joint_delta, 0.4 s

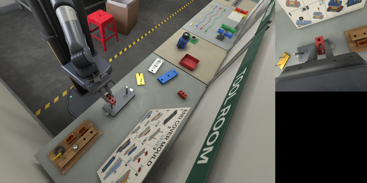R joints 27 2 112 27 35 -44, 442 -125 134, 60 -1 -80, -1 -100 0, 25. Torso joints 356. Base. Camera 711 -314 721, -26 46 -85, 78 62 9

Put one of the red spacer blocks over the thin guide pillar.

R499506507508488491475 B500500500
